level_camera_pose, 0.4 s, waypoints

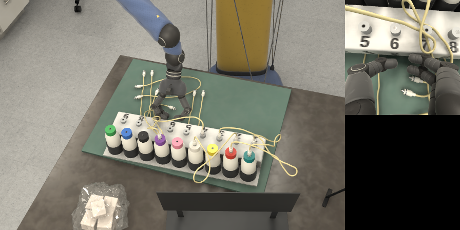R -130 1504 1232, -13 86 -49, -96 1 28, 23, tips 0 -23 158, 15 23 160, -15 22 160. Base. Camera 1548, -6 77 64, 100 8 0
R467876558487586451404501528023t500500500i500500500m500500500 B500500500

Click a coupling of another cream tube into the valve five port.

R470869567488586451404501527022i500499501m500501500
